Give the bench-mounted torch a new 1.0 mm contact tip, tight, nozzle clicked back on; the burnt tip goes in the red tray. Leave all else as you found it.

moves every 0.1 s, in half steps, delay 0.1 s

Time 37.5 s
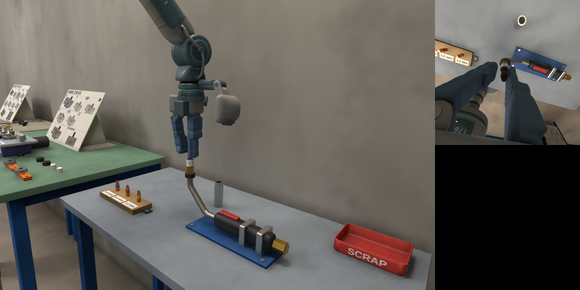C513 R483550423500600500577500436021e428419382

hold
R497498499499500498479
hold
hold
R497496499500498500500
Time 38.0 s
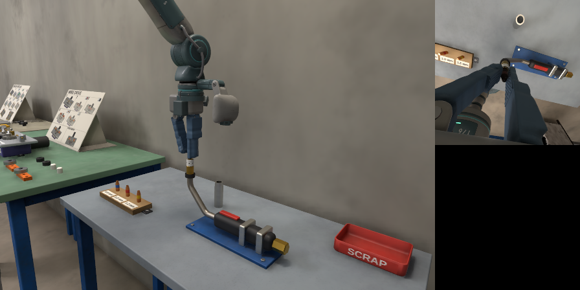C513 R483550423501600499576499435011e428419382

R499496498
hold
R499496498500490500500
R499496503500446500500
R500496504500402500500
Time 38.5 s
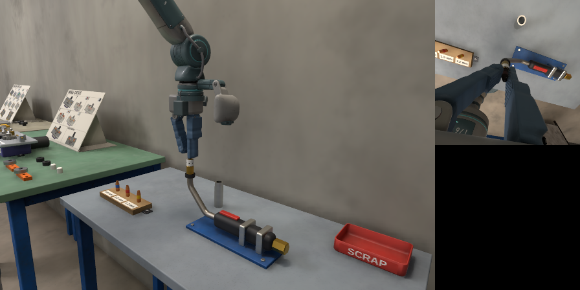C513 R483550423501600499580499441010e428419382

R498496505500380500500
R496496506500378500500
R496496506498376501500
R494496505498376501500
R491496504500376500500
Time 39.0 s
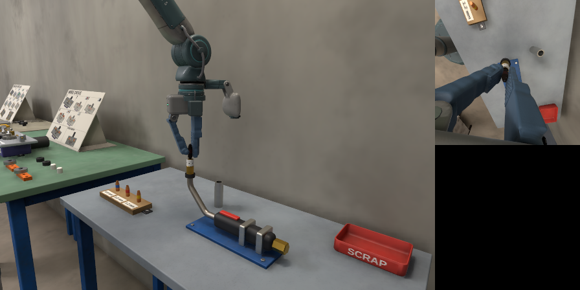C513 R484550425501600500590499544010e428419382

R491496504500378500500
R490496503498378501500
R489496501498378501500
R488496499498376501500
R488496497498376501500
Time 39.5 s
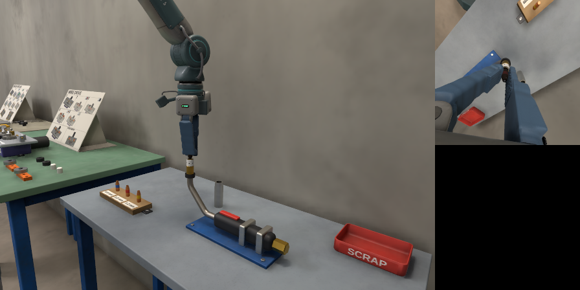C513 R483550426501600501500499600010e427419383

R489496496498378501500
R488496494498378501500
R490496494498378501500
R491496491497378499500
R493496490497378499500
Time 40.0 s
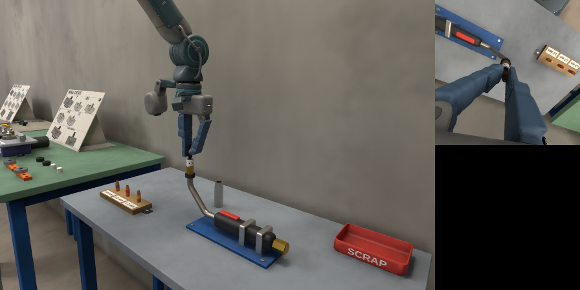C513 R481550425499600502410499543010e427419382

R496496491497376499500
R496496491497376499500
R497496490497378499500
R500496491497378499500
R501496493496376497500
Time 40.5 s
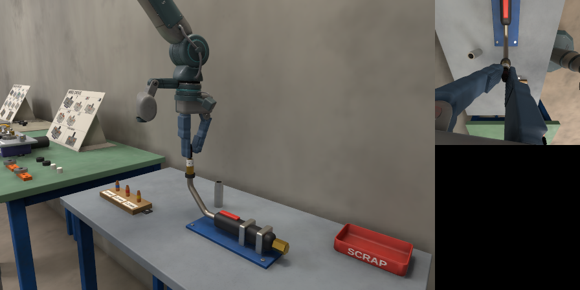C513 R481549424498600501422499438010e427418382

R504496494498376496500
R503494496499378498500
R504494498499378498500
R504492498499388498500
R502492499500432500500
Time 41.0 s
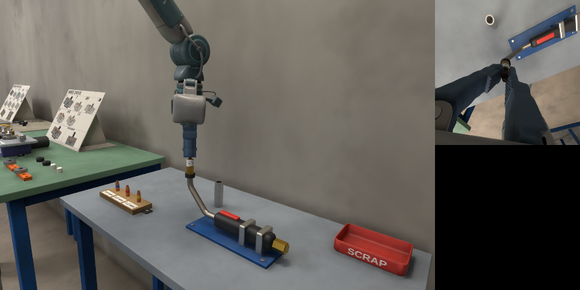C513 R482549423500600499522499402010e427419382

R499492498500476500500
hold
hold
R497492499500500500511
hold
hold
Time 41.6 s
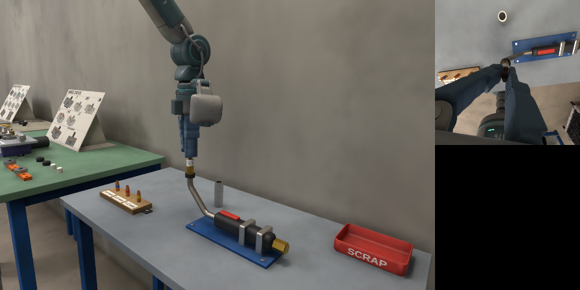C513 R483549423500600499541499409010e427419382

hold
R497500499500510500500
R496502497500548500500
R493504495500586500500
R491502495500606500500
